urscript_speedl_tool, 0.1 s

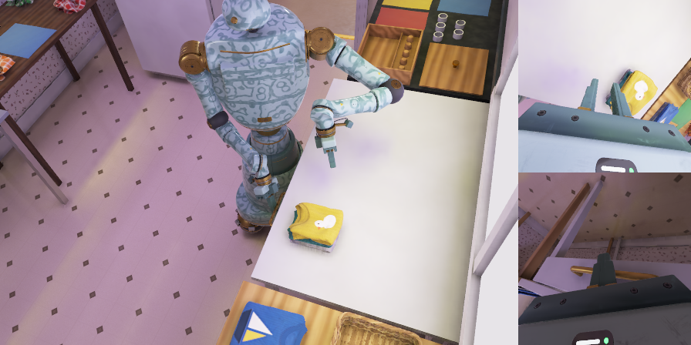R -119 1568 1017, 24 80 -56, 51 38 77, 0. L 118 1316 1043, 14 93 -34, 1 -34 -94, 24. Base. Camera 2279, -9 79 61, 99 11 0

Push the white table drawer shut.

speedl(in_tool([-0.012, 0.003, 0.006, 0.00, 0.00, 0.00]), a=5) # right
rq_move(255) # right
speedl(in_tool([0.000, 0.000, 0.000, 0.00, 0.00, 0.00]), a=5) # left
rq_move(199) # left
set_base([0.000, 0.000, 0.00])
